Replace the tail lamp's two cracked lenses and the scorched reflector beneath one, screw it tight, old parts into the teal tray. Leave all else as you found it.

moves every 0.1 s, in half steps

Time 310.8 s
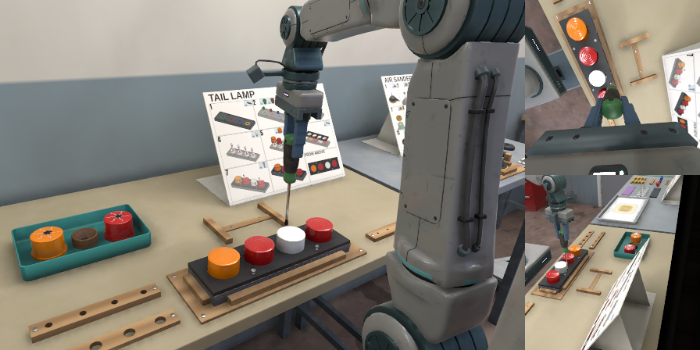C524 R520571437499600500458499591031e549501354

R524504504502454499500
R510502501
R502500499499498498500
hold
R498500501500500500500
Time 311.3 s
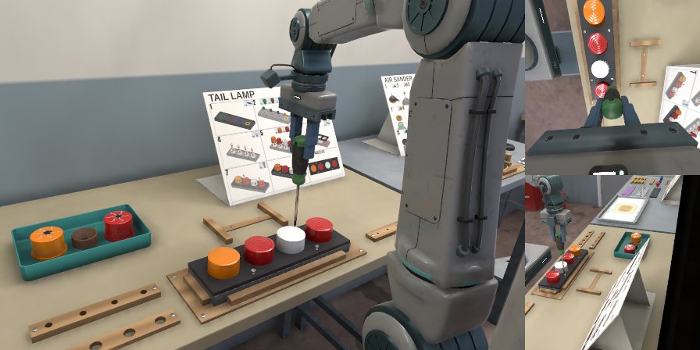C524 R523572437500600500441500580031e549501354

hold
hold
R497502499
R496508500
R497514499
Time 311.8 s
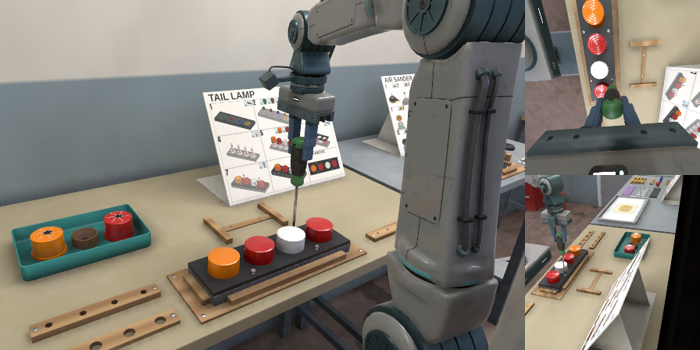C524 R523573437500600501441499580031e549501354

R498518501500506500500
R500512500500544500500
R499508503501584502500
R501508502501602502500
R501508502501606502500
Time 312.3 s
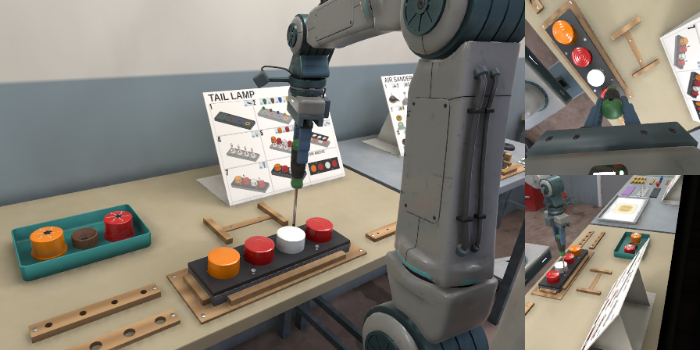C524 R523574437500600501497499600031e549501354

R501508502501608502500
R501508502501608502500
R501508502501608502500
R501508502501606502500
R501508502501606502500
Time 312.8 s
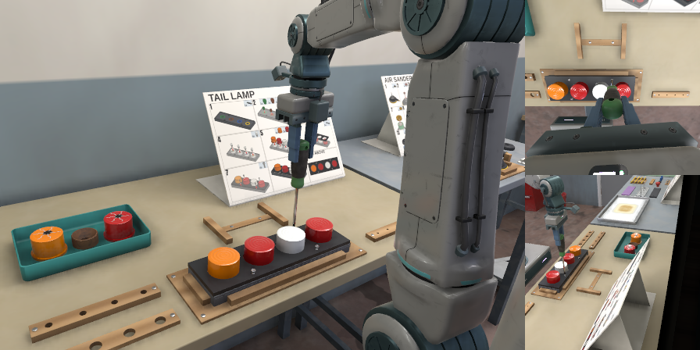C524 R523574437500600500582500557031e549501354

R503508501500608500500
R503508501500608500500
R503508501500608500500
R502508499502608499500
R502508499502600499500
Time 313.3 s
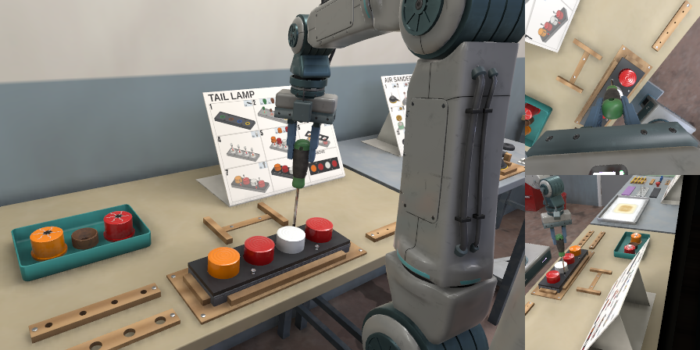C524 R523574437501600500593499462031e549501354

R502508499500562500500
R503508501500524500500
hold
hold
R500498500
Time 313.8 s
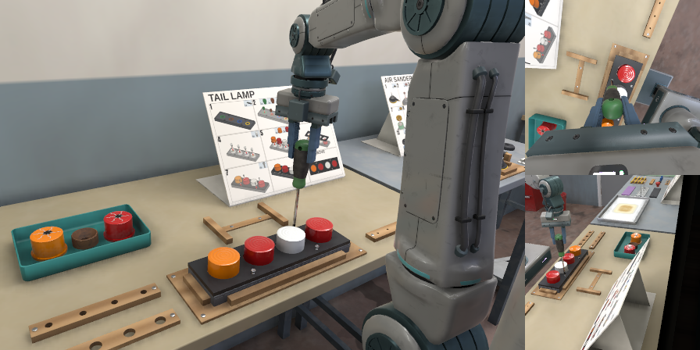C524 R524574437500600500584500446031e549501354

R497490499499492498500
R497490499499454498500
R498494501500414500500
R501498502500396500500
R501500502500392500500
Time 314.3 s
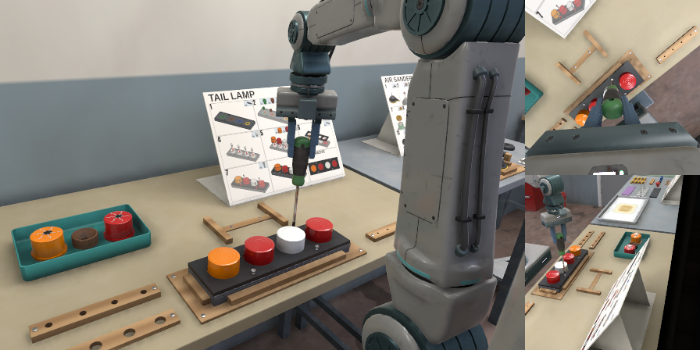C524 R523573437500600500600500506031e549501354

R498500501500390500500
R498500501499390498500
R498500501499392498500
R498500501500392500500
R498500501500390500500
